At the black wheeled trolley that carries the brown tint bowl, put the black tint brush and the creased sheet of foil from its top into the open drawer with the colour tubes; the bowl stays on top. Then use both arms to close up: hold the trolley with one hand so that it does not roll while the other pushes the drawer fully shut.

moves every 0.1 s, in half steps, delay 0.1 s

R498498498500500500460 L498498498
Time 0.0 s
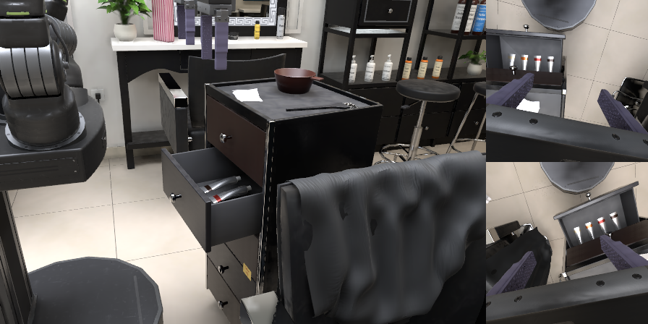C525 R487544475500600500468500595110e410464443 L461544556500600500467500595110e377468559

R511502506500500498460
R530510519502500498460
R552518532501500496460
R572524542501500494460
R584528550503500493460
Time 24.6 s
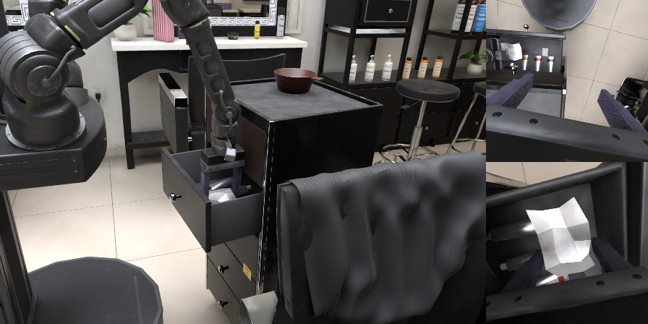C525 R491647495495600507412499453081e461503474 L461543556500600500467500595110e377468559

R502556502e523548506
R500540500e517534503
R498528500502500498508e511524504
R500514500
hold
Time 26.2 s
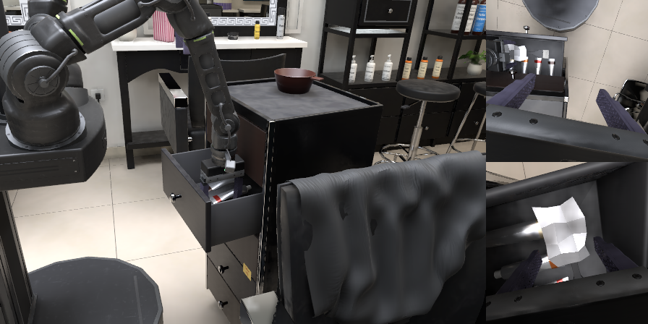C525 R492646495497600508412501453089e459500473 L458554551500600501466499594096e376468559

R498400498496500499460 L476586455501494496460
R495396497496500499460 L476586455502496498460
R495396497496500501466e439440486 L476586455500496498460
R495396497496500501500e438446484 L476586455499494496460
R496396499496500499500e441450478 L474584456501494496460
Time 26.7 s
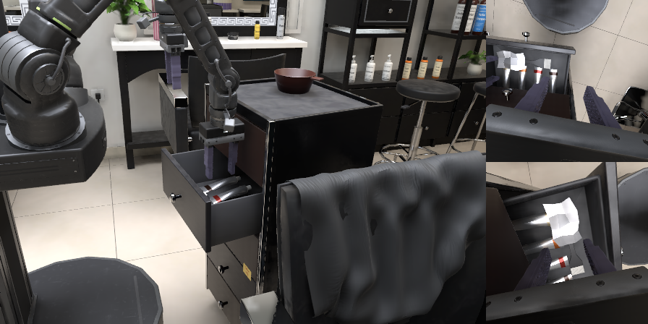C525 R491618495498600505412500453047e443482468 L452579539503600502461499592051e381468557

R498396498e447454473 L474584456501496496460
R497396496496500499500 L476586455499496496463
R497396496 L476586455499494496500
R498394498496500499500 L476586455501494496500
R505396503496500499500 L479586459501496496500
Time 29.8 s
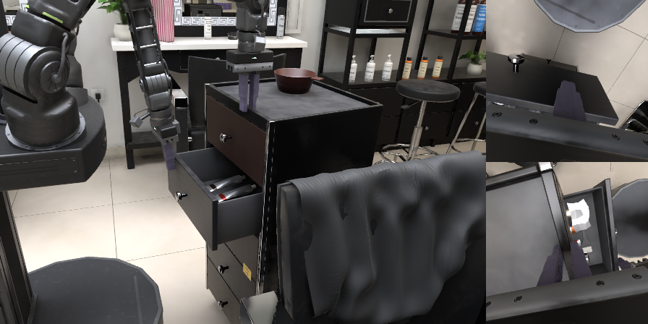C525 R508579504500600500412500453016e438479469 L456634525515599508453500588000e422486517

L572498540512500478500
L572496538512500478500
L565496533511500480500
L551498528507500484500
L538498522506500489500e502532463
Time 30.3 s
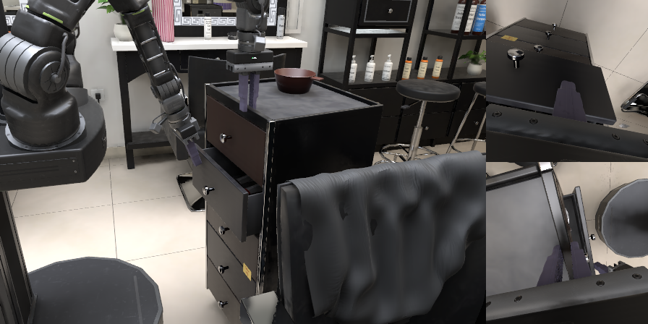C525 R508579504500600500412500453016e438479469 L474634535533593518453500588000e422496498

L527498516505500491500
R498500500 L520498513503500493500
L520498511503500493500
L520500513503500493500
L518500511503500495500
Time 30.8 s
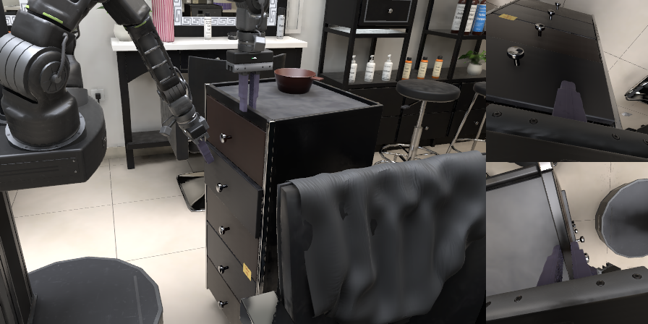C525 R508579504500600500412500453016e438479469 L482634539540589521453500588000e422502493

L509498507
hold
hold
hold
R498500500500500500540 L484496493
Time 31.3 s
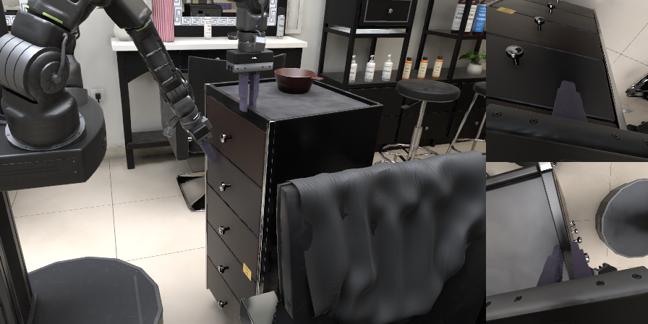C525 R508579504500600500412500453016e438479469 L484634540541589522453500588000e423503493

R498500500500500500540 L464490482500500498540
R498500500502500500540 L444478471502500498540
R498496500502500500540 L433466465502500500540e432472459
R498478500500500500540 L431460465500500500540e430462472
R496462499500500500540 L438462468500500500540e434460485
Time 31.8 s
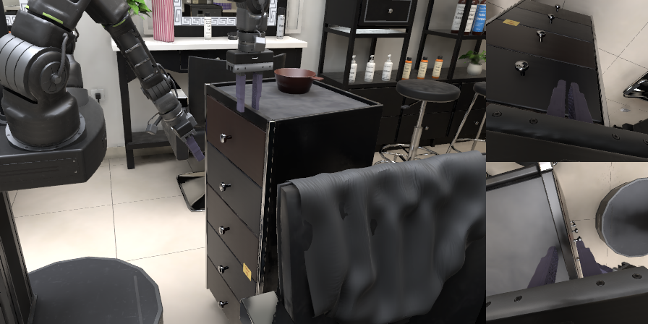C525 R508577504500600500412500453042e438478468 L469627533542588522453500588017e408497483

R487444494500500500540 L451472476500500500540e448466495
R476432488500500500540 L467482483500500502540e465478500
R467434485500500500540 L482490491500500502540e484488503
R464444482498500500540 L495496497500500500540
R471460485498500500540 L500500500500500500540
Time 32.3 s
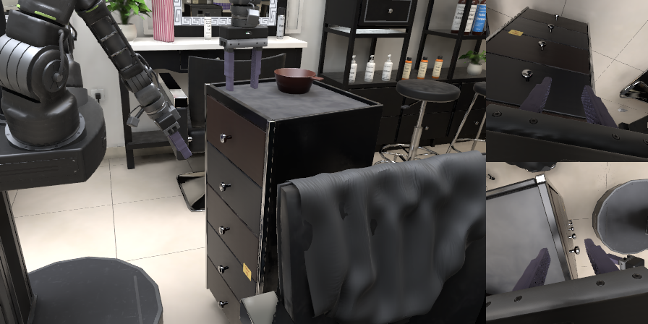C525 R502561501500600500412500453069e431472460 L462622529542588522453500588062e399492482

R480474489500500500540 L500500500500500500540
R489486494500500500532 L498500500500500500539
R494494499
hold
hold
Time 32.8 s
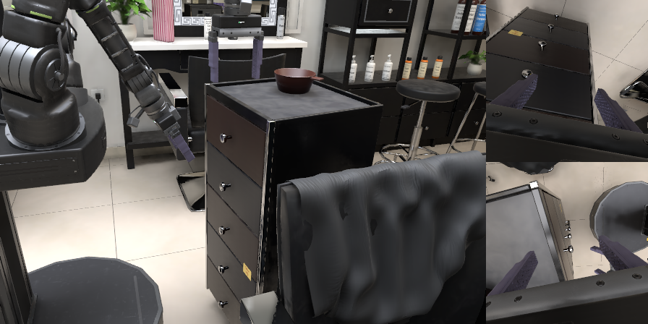C525 R500558499500600500412500453110e428470457 L462623529541588522453500588107e399492482

L498498500
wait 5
R496498503
hold
hold
hold
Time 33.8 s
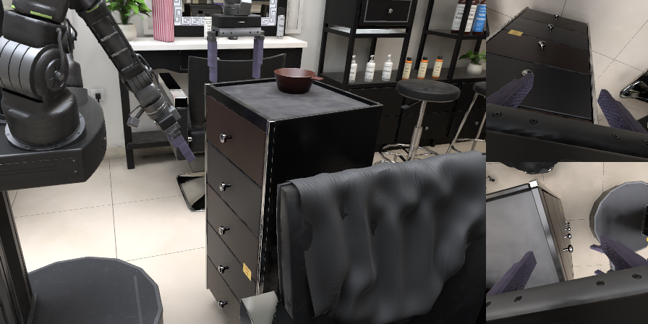C525 R499558499500600500412500453110e428470457 L462623529541588522453500588110e399492482

hold
hold
hold
hold
hold
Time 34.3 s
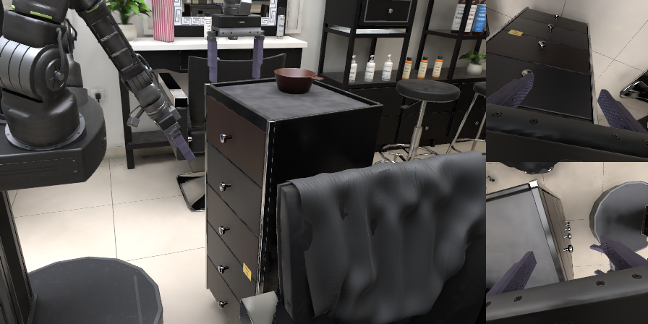C525 R499558499500600500412500453110e428470457 L462623529541588522453500588110e399492482

hold
hold
hold
hold
hold
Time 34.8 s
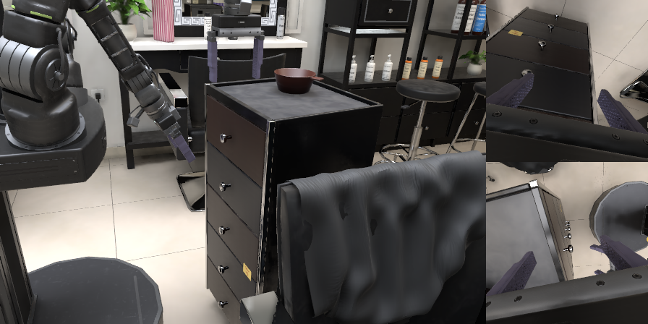C525 R499558499500600500412500453110e428470457 L462623529541588522453500588110e399492482

done
